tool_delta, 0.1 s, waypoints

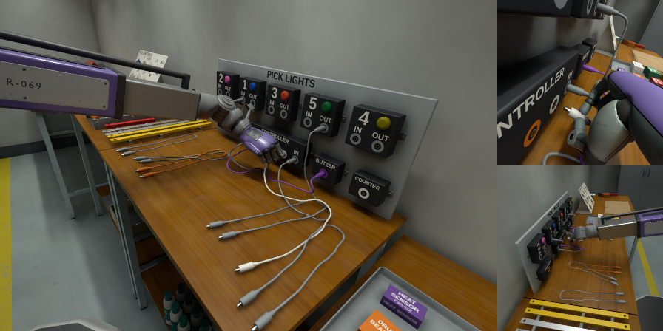R 105 346 705, 46 87 15, 63 -21 -75, 0, tips 18 38 104, 19 57 103, 7 33 70, -8 28 64, -17 31 56. Base. Camera 390, 3 46 89, 100 -6 0

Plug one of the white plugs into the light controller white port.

R503500501500500500500t504526474i505479485m500500500r500500499l500500501 B500500500
